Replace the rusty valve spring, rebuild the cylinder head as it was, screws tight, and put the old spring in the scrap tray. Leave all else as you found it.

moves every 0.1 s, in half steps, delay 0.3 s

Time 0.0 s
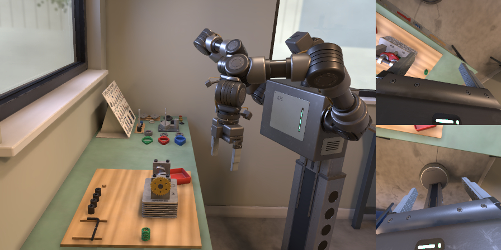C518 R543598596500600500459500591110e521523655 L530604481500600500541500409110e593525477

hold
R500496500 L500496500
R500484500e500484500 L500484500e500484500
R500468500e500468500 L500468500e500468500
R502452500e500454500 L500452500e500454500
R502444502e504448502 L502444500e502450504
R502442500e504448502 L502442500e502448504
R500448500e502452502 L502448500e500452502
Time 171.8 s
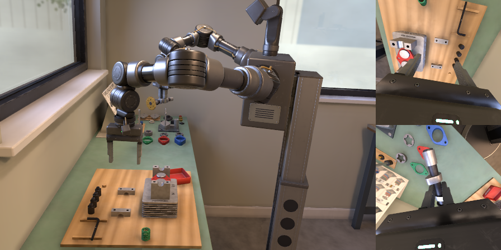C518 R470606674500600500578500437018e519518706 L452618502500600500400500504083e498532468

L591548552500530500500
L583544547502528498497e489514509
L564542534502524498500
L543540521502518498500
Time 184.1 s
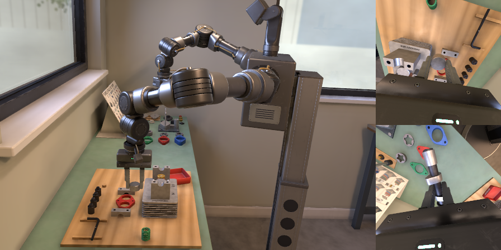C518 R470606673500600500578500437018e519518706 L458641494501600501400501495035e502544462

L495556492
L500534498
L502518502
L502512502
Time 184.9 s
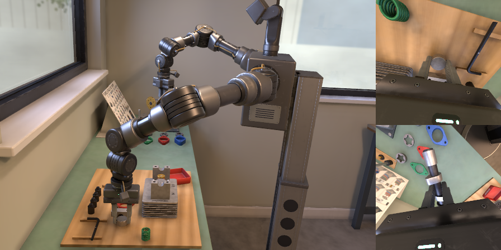C518 R470606674500600500578500437018e519518706 L451665485500600500400500495035e496558467

hold
hold
L502500498500500500514
hold
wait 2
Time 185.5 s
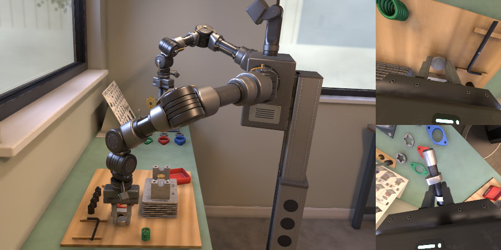C518 R470606674500600500578500437018e519518706 L451665485500600500400500495035e496558467

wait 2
L502496500
L502490500
L500480500
L500472500
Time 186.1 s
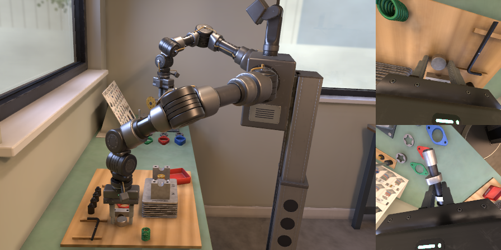C518 R470606674500600500578500437018e519518706 L451665485500600500400500495049e496558467

L504458504
L511438513
L522414527500500500497
L533398544e524448475
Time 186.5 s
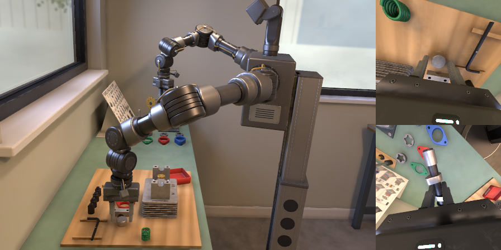C518 R470606674500600500578500437018e519518706 L451662485500600500400500495049e497556466

L544392559500500500500
L554394570
L563418580500500498497
L572454595
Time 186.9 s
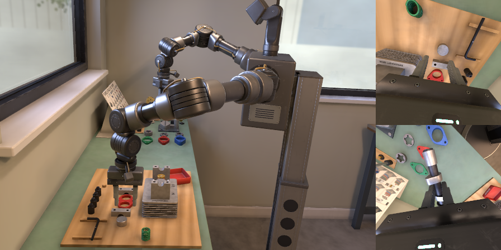C518 R470606674500600500578500437018e519518706 L454647489500600500400500495045e501549462

L577486603e472486526
L581506607e459492539
L570518593e455498545
L554530570
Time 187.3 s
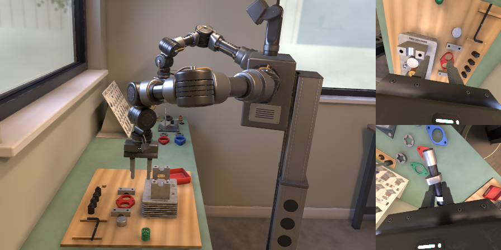C518 R470606674500600500578500437018e519518706 L465631504499600500400499495043e503543461

L531532540
L515528517
L506516502
hold
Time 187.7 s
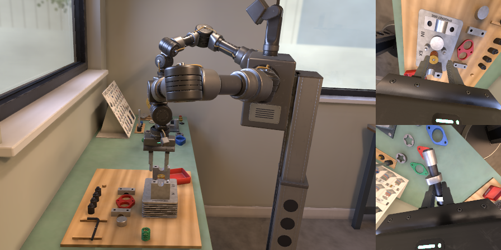C518 R470606674500600500578500437018e519518706 L478634522500600499400499495043e495542469

hold
hold
hold
L500500500
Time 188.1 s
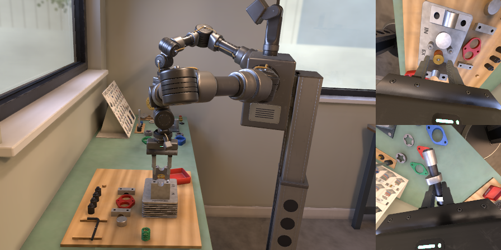C518 R470606673500600500578500437018e519518706 L480638524500600500400500495043e493545470

hold
hold
hold
L502506500
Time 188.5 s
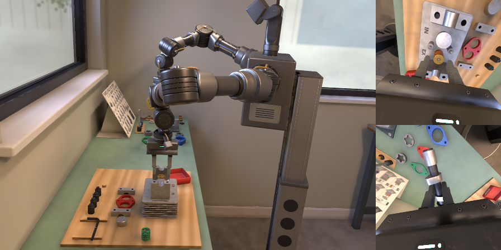C518 R470606674500600500578500437018e519518706 L480637524500600500400500495043e493545470

L502512498
L500516498
L500514498
L502510498
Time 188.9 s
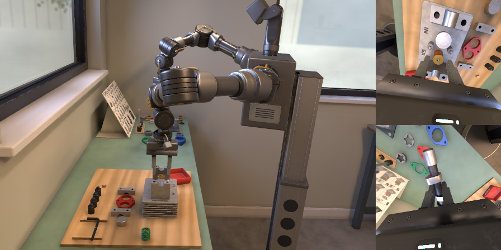C518 R470606674500600500578500437018e519518706 L480638524500600500400500495043e493545471

L502506500
L502502500
hold
hold
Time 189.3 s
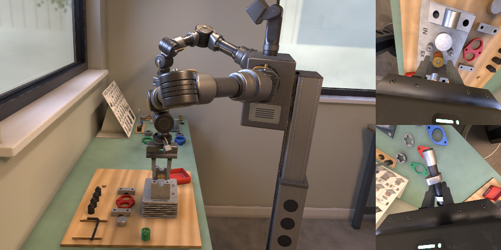C518 R470606674500600500578500437018e519518706 L480641524500600500400500495043e493546471

L500498498500500502474
hold
L502500500500500500500
L502500500
hold
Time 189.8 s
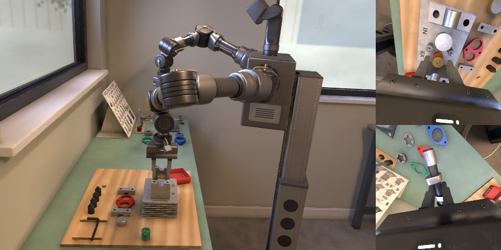C518 R470606674500600500578500437018e519518706 L480641524500600500400500495043e493547471

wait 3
L502496500
L502490500
L502482500
L500474500
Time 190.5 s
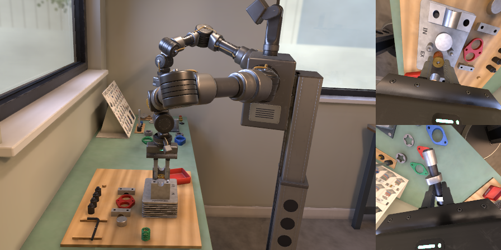C518 R470606674500600500578500437018e519518706 L480641524500600500400500495028e493547471

L494456506
L481442515e493452516
L449452539e471446546
L420478563e449462577
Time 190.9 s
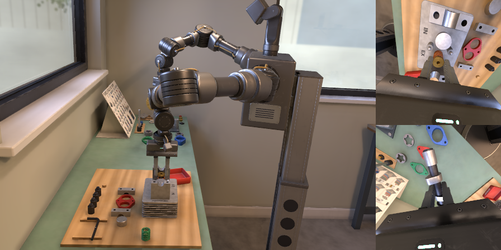C518 R470606674500600500578500437018e519518706 L480638524500600500400500495028e493545470

L405514574e440494590
L405542574
L418576563
L431596552
